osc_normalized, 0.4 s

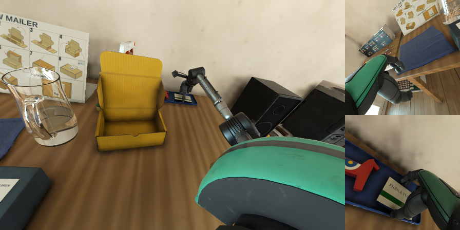R 565 -697 778, -3 -6 -100, 71 -70 2, 78, tips 15 0 125, 24 93 126, 6 92 126, -10 40 66, -22 39 60. L 452 350 888, 24 -9 -97, -91 33 -26, 57, tips 15 -11 124, 24 -83 125, 6 -83 125, -10 -41 66, -21 -39 60. Base. Head -49 26. Camera 197 -69 1154, 43 -68 -60, -71 -66 23

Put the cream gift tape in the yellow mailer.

[0.040, -0.044, 0.002, 0.000, 0.000, 0.000, -0.63, -0.001, -0.005, -0.006, 0.000, 0.000, 0.000, 0.000, 0.000, 0.000, 0.000, 0.000, 0.000, 0.000, 0.000, 0.000, 0.000, 0.000, 0.000, 0.000, 0.000, 0.000, -0.19, 0.000, 0.000, 0.000, 0.000, 0.000, 0.000, 0.000, 0.000, 0.000, 0.000, 0.000, 0.000, 0.000, 0.000, 0.000, 0.000, 0.000, 0.000, 0.000, 0.000]
